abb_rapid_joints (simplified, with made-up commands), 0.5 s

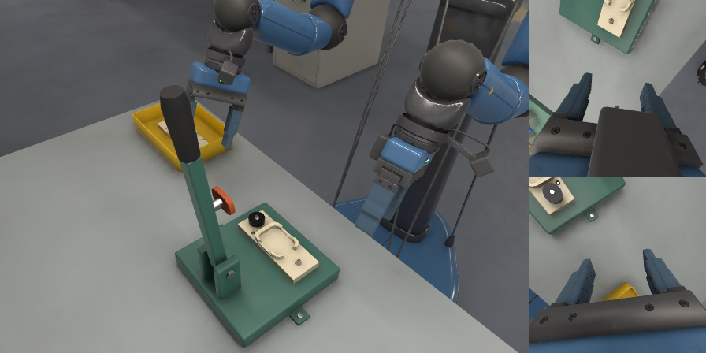R joints -7 15 104 0 -93 124, 598 -149 153, 44 6 -90, 81 -47 36, 70. L joints -5 6 115 0 -97 -78, 538 173 144, 41 -3 -91, -91 -12 -41, 72. Torso joints 707. Base. Camera 953 349 590, -53 -53 -66, -70 71 1
T_ROB_R: MoveAbsJ [-7.2,14.8,104.5,0.3,-93.0,124.5], v10, fine, tool0;
T_ROB_R: g_MoveTo 69.9;
T_ROB_L: MoveAbsJ [-5.5,6.4,114.9,-0.4,-96.9,-78.1], v10, fine, tool0;
T_ROB_L: g_MoveTo 72.2;
Set_torso [707.1];
Set_base [0.0,0.0,0.0];

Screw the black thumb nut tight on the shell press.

Stop;
